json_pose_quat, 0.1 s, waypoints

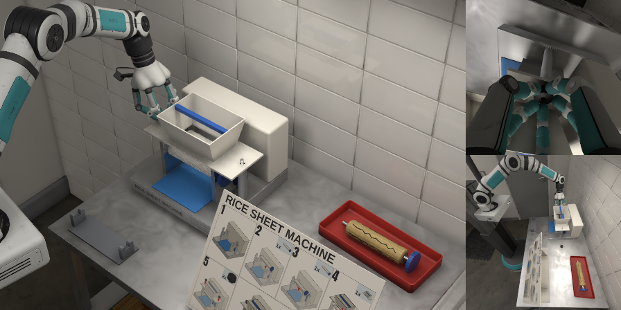R 671 231 192, 6 -31 -95, 89 -41 19, 24, tips 0 -19 145, 19 -7 145, 13 17 147, -12 15 146, -18 2 144. Base. Camera -195 -1190 1438, 47 60 -65, 78 -63 -3
{"arm": {"position": [0.671, 0.231, 0.192], "rotation": [0.150, 0.838, 0.521, -0.059], "gripper": 0.024, "thumb": [0.000, -0.019, 0.145], "index": [0.019, -0.007, 0.145], "middle": [0.013, 0.017, 0.147], "ring": [-0.012, 0.015, 0.146], "little": [-0.018, 0.002, 0.144]}, "base": [0.000, 0.000, 0.000]}

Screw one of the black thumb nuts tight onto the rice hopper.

{"arm": {"position": [0.670, 0.230, 0.187], "rotation": [0.160, 0.934, 0.318, -0.024], "gripper": 0.008, "thumb": [0.000, -0.015, 0.143], "index": [0.013, -0.005, 0.143], "middle": [0.008, 0.009, 0.142], "ring": [-0.009, 0.007, 0.142], "little": [-0.014, 0.001, 0.143]}}
